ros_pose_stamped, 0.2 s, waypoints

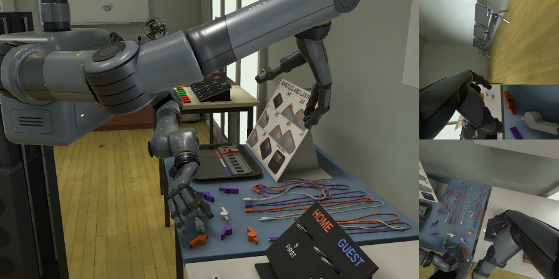R 589 -138 385, -62 24 -75, 78 15 -61, 96, tips 17 -13 122, 29 106 123, 6 107 125, -18 107 121. L 392 -59 64, 60 -35 -72, 39 91 -11, 52, tips 16 0 124, 28 -93 125, 6 -44 75, -13 -40 66. Base. Camera 597 -975 558, -18 94 -30, 98 18 -1
right_pose: {position: {x: 0.5889, y: -0.1376, z: 0.3850}, orientation: {x: -0.639, y: -0.681, z: 0.136, w: 0.330}}
right_gripper: {position: 0.0960}
right_thumb: {thumb_x: 0.0168, thumb_y: -0.0127, thumb_z: 0.1219}
right_index: {index_x: 0.0291, index_y: 0.1060, index_z: 0.1235}
right_middle: {middle_x: 0.0056, middle_y: 0.1069, middle_z: 0.1246}
right_ring: {ring_x: -0.0180, ring_y: 0.1068, ring_z: 0.1211}
left_pose: {position: {x: 0.3919, y: -0.0587, z: 0.0645}, orientation: {x: 0.164, y: 0.912, z: -0.126, w: 0.354}}
left_gripper: {position: 0.0521}
left_thumb: {thumb_x: 0.0165, thumb_y: 0.0003, thumb_z: 0.1238}
left_index: {index_x: 0.0277, index_y: -0.0926, index_z: 0.1254}
left_middle: {middle_x: 0.0056, middle_y: -0.0439, middle_z: 0.0751}
left_ring: {ring_x: -0.0131, ring_y: -0.0402, ring_z: 0.0664}
base: {forward: 0.0000, left: 0.0000, turn_left: 0.000}

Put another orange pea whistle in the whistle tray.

right_pose: {position: {x: 0.5898, y: -0.1381, z: 0.3855}, orientation: {x: -0.641, y: -0.682, z: 0.134, w: 0.326}}
right_thumb: {thumb_x: 0.0168, thumb_y: -0.0126, thumb_z: 0.1220}
right_index: {index_x: 0.0291, index_y: 0.1059, index_z: 0.1235}
left_pose: {position: {x: 0.3981, y: -0.0631, z: 0.0394}, orientation: {x: 0.162, y: 0.913, z: -0.125, w: 0.352}}
left_gripper: {position: 0.0518}
left_thumb: {thumb_x: 0.0169, thumb_y: -0.0004, thumb_z: 0.1238}
left_index: {index_x: 0.0278, index_y: -0.0928, index_z: 0.1254}
left_middle: {middle_x: 0.0056, middle_y: -0.0439, middle_z: 0.0746}
left_ring: {ring_x: -0.0132, ring_y: -0.0402, ring_z: 0.0665}
